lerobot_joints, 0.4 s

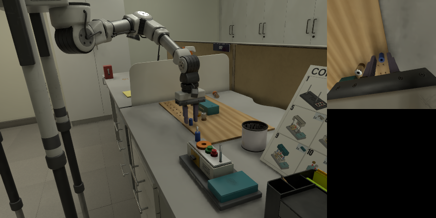R joints -41 99 116 121 96 63 10, 624 -98 34, 0 0 -100, -100 0 0, 30. Torso joints 650. Base. Camera 263 -887 382, 28 90 -32, 94 -32 -7
{"j1.pos": -40.8, "j2.pos": 99.2, "j3.pos": 115.9, "j4.pos": 121.2, "j5.pos": 95.6, "j6.pos": 63.3, "j7.pos": 10.5, "grip.pos": 28, "t1.pos": 649.8, "forward.pos": 0.0, "left.pos": 0.0, "turn_left.pos": 0.0}

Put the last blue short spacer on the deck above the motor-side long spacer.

{"j1.pos": -40.8, "j2.pos": 99.2, "j3.pos": 115.8, "j4.pos": 121.2, "j5.pos": 95.6, "j6.pos": 63.3, "j7.pos": 10.0, "grip.pos": 10, "t1.pos": 649.8, "forward.pos": -0.1, "left.pos": 0.1, "turn_left.pos": 0.0}
